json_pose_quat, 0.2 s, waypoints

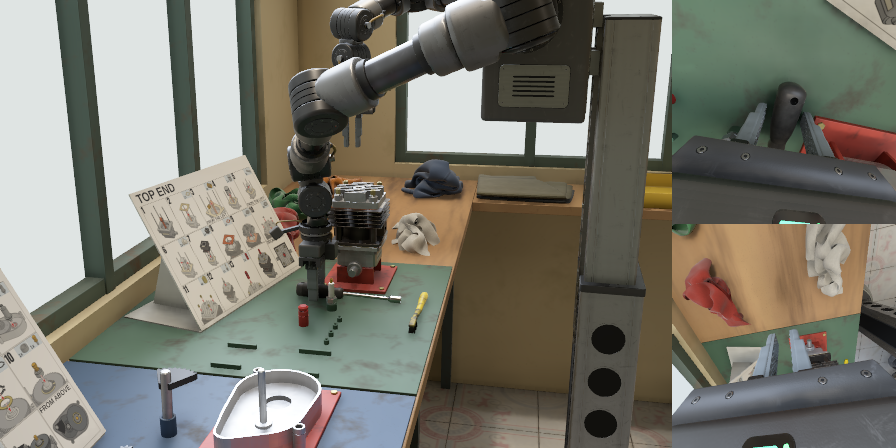R 491 -309 1082, 0 0 -100, -100 -7 0, 18. L 481 49 821, 0 0 -100, 5 -100 0, 49. Base. Camera 6 1567 1435, 26 -92 -28, -96 -27 -1
{"right": {"position": [0.491, -0.309, 1.082], "rotation": [0.002, 0.731, -0.682, -0.001], "gripper": 0.018}, "left": {"position": [0.481, 0.049, 0.821], "rotation": [0.001, 1.000, 0.023, 0.000], "gripper": 0.049}, "base": [0.000, 0.000, 0.000]}

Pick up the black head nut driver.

{"right": {"position": [0.491, -0.309, 1.083]}, "left": {"rotation": [0.001, 1.000, 0.023, 0.001]}}
